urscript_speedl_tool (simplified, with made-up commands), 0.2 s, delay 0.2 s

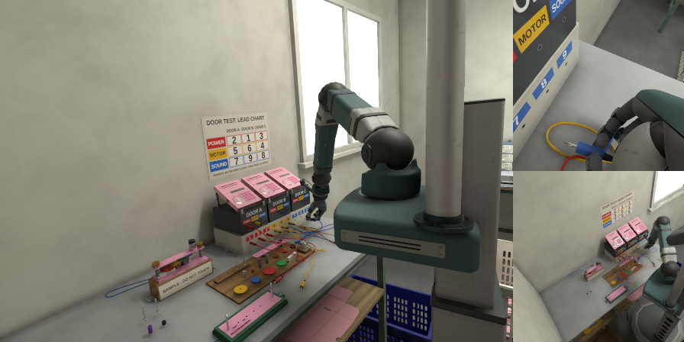R 201 479 1213, -56 83 -2, 67 46 58, 1, tips 18 34 107, 20 55 108, 7 45 62. Camera 527, -2 18 98, 99 10 0

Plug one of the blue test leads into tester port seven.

speedl(in_tool([0.034, 0.005, 0.054, 0.00, 0.04, 0.01]), a=5)
rq_move(255)
set_thumb([0.000, 0.000, 0.000])
set_index([0.000, 0.000, 0.000])
set_middle([0.000, 0.000, 0.000])
